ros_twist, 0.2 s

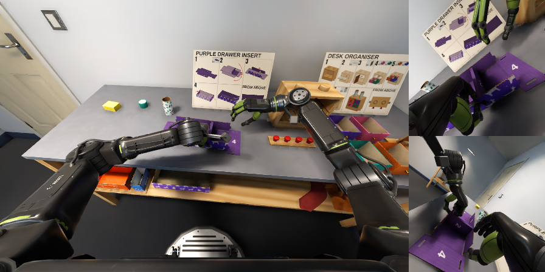R 545 -151 103, 11 47 -88, 15 86 48, 38, tips 15 20 125, 21 73 126, 4 73 125, -13 74 122, -28 75 109. L 482 2 33, 9 -2 -100, -98 16 -9, 0, tips 17 -36 106, 20 -49 107, 7 -46 62, -10 -43 56, -22 -42 51. Base. Head 0 48. Camera 102 -1 499, 67 0 -74, 0 -100 0

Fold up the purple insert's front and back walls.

right_twist: {linear: {x: -0.062, y: -0.110, z: -0.057}, angular: {x: 0.33, y: -0.33, z: 0.07}}
right_gripper: {position: 0.037}
right_thumb: {thumb_x: 0.000, thumb_y: 0.000, thumb_z: 0.000}
right_index: {index_x: 0.000, index_y: 0.000, index_z: 0.000}
right_middle: {middle_x: 0.000, middle_y: 0.000, middle_z: 0.000}
right_ring: {ring_x: 0.000, ring_y: 0.000, ring_z: 0.000}
right_little: {little_x: 0.000, little_y: 0.000, little_z: 0.000}
left_twist: {linear: {x: -0.022, y: 0.001, z: 0.005}, angular: {x: -0.09, y: -0.50, z: 0.00}}
left_gripper: {position: 0.000}
left_thumb: {thumb_x: 0.000, thumb_y: 0.000, thumb_z: 0.000}
left_index: {index_x: 0.000, index_y: 0.000, index_z: 0.000}
left_middle: {middle_x: 0.000, middle_y: 0.000, middle_z: 0.000}
left_ring: {ring_x: 0.000, ring_y: 0.000, ring_z: 0.000}
left_little: {little_x: 0.000, little_y: 0.000, little_z: 0.000}
cmd_vel: {linear: {x: 0.000, y: 0.000}, angular: {z: 0.00}}
head: {pan: 0.00, tilt: 0.00}
